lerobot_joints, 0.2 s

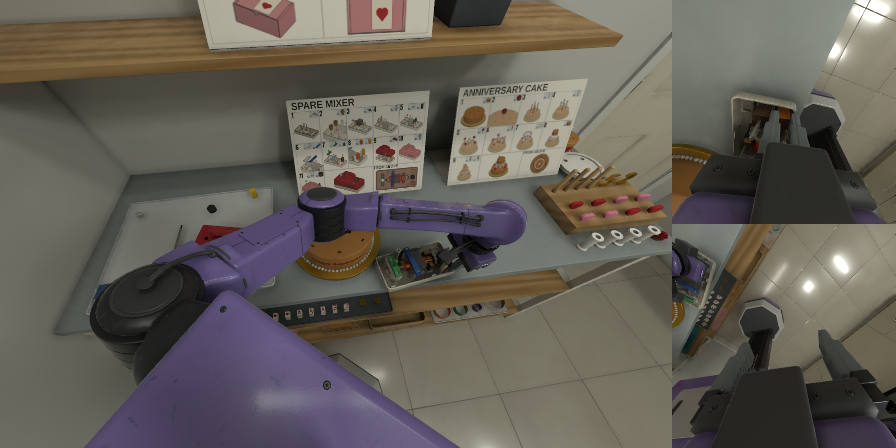R joints 163 74 57 118 8 -152 109, 341 -320 375, 0 0 -100, 0 -100 0, 94. L joints 71 -2 101 69 -76 -117 64, 505 -80 47, 4 5 -100, -69 -73 -7, 15. Torso joints 779. Base. Head 31 55. Camera 112 37 624, 49 29 -82, 52 -86 0
{"right_j1.pos": 162.7, "right_j2.pos": 73.6, "right_j3.pos": 57.1, "right_j4.pos": 117.8, "right_j5.pos": 8.2, "right_j6.pos": -151.9, "right_j7.pos": 109.5, "right_grip.pos": 100, "left_j1.pos": 70.8, "left_j2.pos": -1.8, "left_j3.pos": 101.4, "left_j4.pos": 68.5, "left_j5.pos": -76.0, "left_j6.pos": -117.5, "left_j7.pos": 63.5, "left_grip.pos": 16, "t1.pos": 779.1, "forward.pos": 0.0, "left.pos": 0.0, "turn_left.pos": 0.0, "pan.pos": 31.0, "tilt.pos": 55.1}

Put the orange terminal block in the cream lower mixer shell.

{"right_j1.pos": 162.7, "right_j2.pos": 73.6, "right_j3.pos": 57.1, "right_j4.pos": 117.8, "right_j5.pos": 8.2, "right_j6.pos": -151.8, "right_j7.pos": 109.5, "right_grip.pos": 100, "left_j1.pos": 70.8, "left_j2.pos": -1.8, "left_j3.pos": 101.4, "left_j4.pos": 68.4, "left_j5.pos": -76.0, "left_j6.pos": -117.5, "left_j7.pos": 63.5, "left_grip.pos": 32, "t1.pos": 779.1, "forward.pos": -0.2, "left.pos": 0.0, "turn_left.pos": 0.0, "pan.pos": 30.9, "tilt.pos": 55.1}
